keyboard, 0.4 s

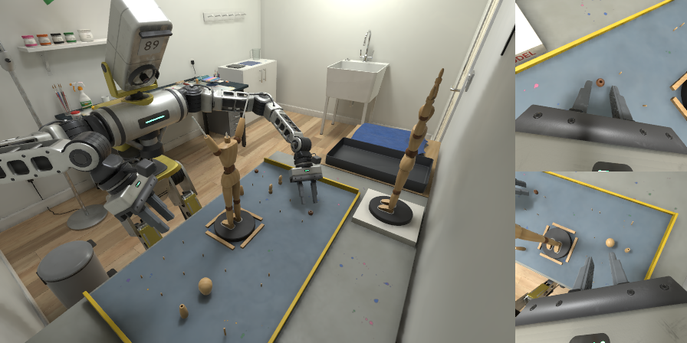R -213 401 407, 50 87 0, -1 0 -100, 28. L 178 590 698, 10 74 -66, -99 -1 -16, 33. Base. Camera 643, -1 55 83, 100 2 0

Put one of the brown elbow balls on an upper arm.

L> d3 f17 s17 l1
